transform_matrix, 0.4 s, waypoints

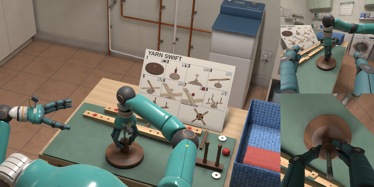R 522 66 77, -1 1 -100, -64 77 1, 18, tips 0 -17 145, 12 18 146, -12 18 146. L 429 267 231, 43 -90 -7, -90 -43 0, 126, tips 0 75 145, 12 -74 147, -12 -74 147. Base. Camera -694 -413 1225, 78 27 -57, 34 -94 2
right matrix: -0.769 -0.639 -0.010 0.522 -0.639 0.769 0.009 0.066 0.002 0.013 -1.000 0.077; gripper: 0.018; thumb: 0.000 -0.017 0.145; index: 0.012 0.018 0.146; middle: -0.012 0.018 0.146
left matrix: 0.031 -0.903 0.429 0.429 -0.062 -0.430 -0.901 0.267 0.998 0.001 -0.070 0.231; gripper: 0.126; thumb: 0.000 0.075 0.145; index: 0.012 -0.074 0.147; middle: -0.012 -0.074 0.147
base: 0.000 0.000 0.000

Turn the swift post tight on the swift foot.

right matrix: -0.999 0.050 -0.005 0.520 0.050 0.999 0.006 0.065 0.005 0.006 -1.000 0.078; gripper: 0.003; thumb: 0.000 -0.004 0.139; index: 0.012 0.006 0.142; middle: -0.012 0.007 0.142
